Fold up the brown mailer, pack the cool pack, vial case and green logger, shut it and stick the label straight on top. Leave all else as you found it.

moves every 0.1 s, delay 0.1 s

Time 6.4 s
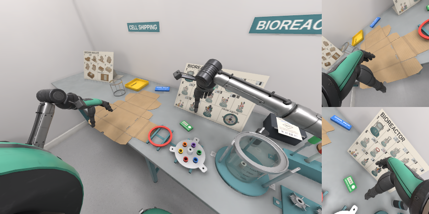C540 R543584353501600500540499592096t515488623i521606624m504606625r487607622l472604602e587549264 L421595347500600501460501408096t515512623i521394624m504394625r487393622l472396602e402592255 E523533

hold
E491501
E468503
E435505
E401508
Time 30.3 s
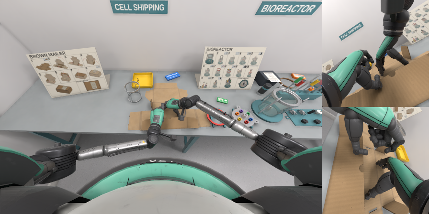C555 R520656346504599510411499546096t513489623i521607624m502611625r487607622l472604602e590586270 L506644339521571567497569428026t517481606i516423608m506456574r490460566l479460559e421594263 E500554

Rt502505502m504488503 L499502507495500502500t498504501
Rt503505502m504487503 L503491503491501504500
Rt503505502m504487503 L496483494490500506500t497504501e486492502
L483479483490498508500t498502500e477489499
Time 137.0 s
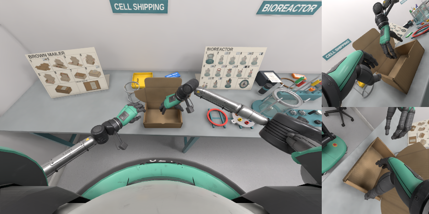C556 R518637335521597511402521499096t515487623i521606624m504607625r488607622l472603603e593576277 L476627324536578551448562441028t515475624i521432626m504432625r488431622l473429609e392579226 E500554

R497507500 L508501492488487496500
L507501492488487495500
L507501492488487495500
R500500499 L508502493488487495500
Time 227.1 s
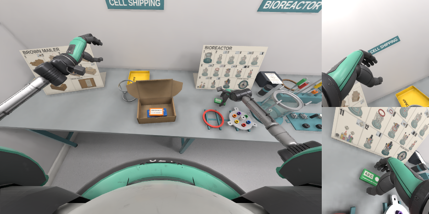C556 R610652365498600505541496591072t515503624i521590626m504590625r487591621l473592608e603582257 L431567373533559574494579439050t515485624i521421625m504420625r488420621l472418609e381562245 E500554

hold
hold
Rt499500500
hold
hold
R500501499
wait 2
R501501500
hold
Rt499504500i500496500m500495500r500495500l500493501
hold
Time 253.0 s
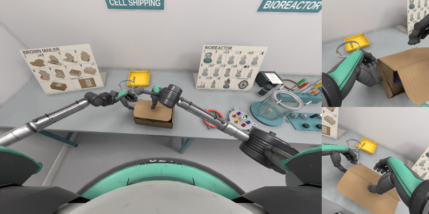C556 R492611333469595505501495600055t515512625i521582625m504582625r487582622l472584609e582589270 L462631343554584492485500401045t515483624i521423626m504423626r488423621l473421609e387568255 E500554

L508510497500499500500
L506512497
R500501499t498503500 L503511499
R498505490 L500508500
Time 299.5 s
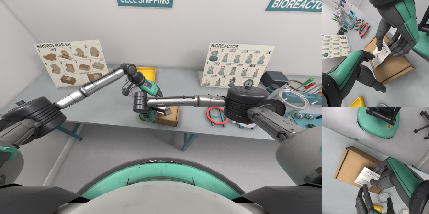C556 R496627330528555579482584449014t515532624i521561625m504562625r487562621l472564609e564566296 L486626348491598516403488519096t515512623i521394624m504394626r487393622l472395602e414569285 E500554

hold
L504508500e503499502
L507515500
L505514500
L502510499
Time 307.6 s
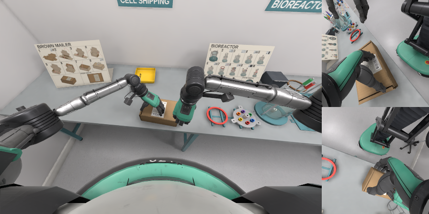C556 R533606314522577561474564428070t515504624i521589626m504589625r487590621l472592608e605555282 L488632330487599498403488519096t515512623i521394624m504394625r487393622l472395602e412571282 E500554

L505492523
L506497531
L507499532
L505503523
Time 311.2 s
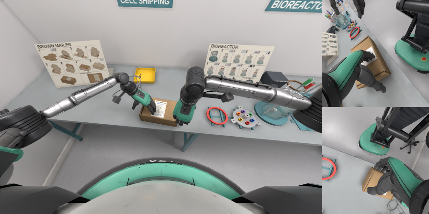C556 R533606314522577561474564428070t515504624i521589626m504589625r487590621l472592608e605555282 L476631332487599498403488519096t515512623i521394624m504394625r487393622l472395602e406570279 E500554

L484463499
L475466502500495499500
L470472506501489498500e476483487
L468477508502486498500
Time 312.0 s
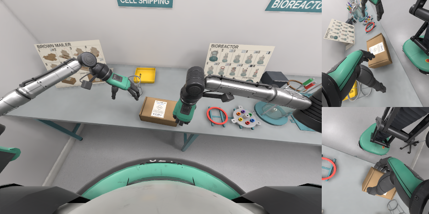C556 R533606314522577560474564428070t515504624i521589626m504589625r487590621l472592608e605555282 L455607336492600499401492491096t515512623i521394624m504393625r487393622l472395602e390557269 E500554

L491494503
L499499501
hold
hold
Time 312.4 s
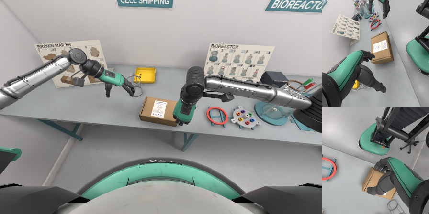C556 R533606314522577560474564428070t515504624i521589626m504589625r487590621l472592608e605555282 L451604337493600499401493484096t515512623i521394624m504393625r487393622l472395602e387555266 E500554

hold
hold
hold
hold
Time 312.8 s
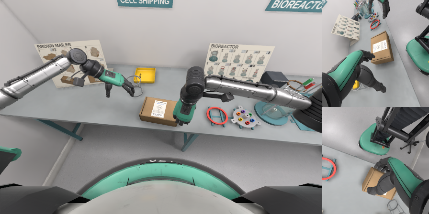C556 R533606314522577561474564428070t515504624i521589626m504589625r487590621l472592608e605555282 L451604337493600499401493484096t515512623i521394624m504393625r487393622l472395602e387555266 E500554

hold
hold
hold
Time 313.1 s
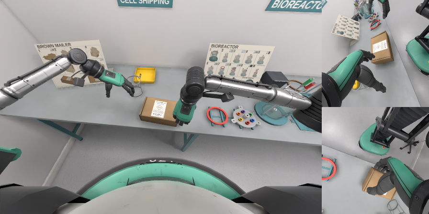C556 R533606314522577560474564428070t515504624i521589626m504589625r487590621l472592608e605555282 L451604337493600499401493484096t515512623i521394624m504393625r487393622l472395602e387555266 E500554

hold
hold
hold
hold
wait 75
done
